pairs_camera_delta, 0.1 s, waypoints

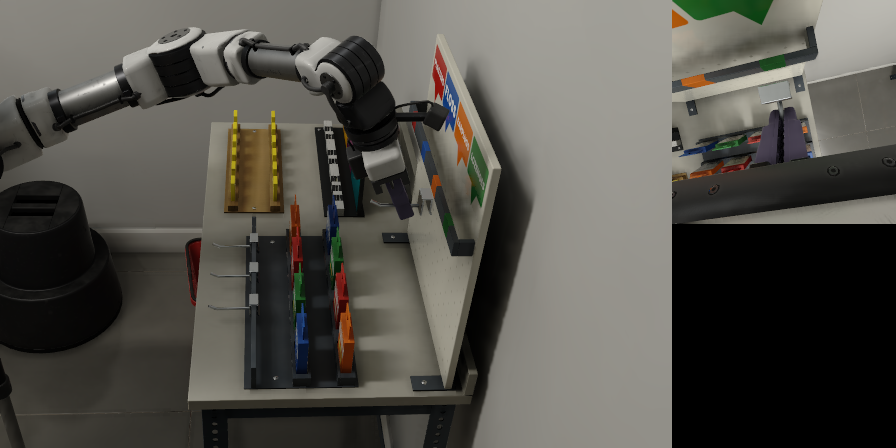R 94 -23 1110, 34 74 59, 8 60 -80, 3. Base. Camera 971, 6 -79 -61

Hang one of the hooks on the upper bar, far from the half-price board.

position x=+16 y=+5 z=+7 grip=-3 | base forward=+0 left=+0 turn_left=+0.0
